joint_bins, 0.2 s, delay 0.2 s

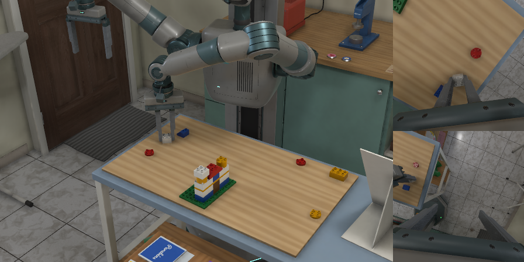R joints -5 126 31 105 -48 100 -149, 421 -432 270, 0 0 -100, 0 -100 0, 128. L joints 123 -2 -112 98 -58 67 116, 490 -119 27, 0 0 -100, 49 -87 0, 30. Torso joints 531. Base. Camera 1887 647 1009, -78 -36 -52, -41 91 -3

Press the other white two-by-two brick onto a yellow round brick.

128 128 128 128 128 128 128 255 131 141 135 125 131 143 99 37 128 128 128 128
